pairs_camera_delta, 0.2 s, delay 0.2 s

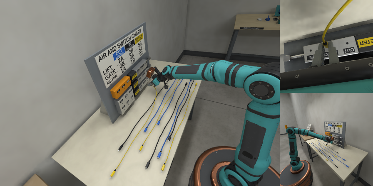R 82 -73 1112, -56 31 77, -49 62 -61, 12. Camera 756, -13 -75 -65

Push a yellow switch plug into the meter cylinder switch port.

position x=-8 y=-1 z=+5 rotation rx=+0.1 ry=-0.2 rz=-0.1 grip=-12
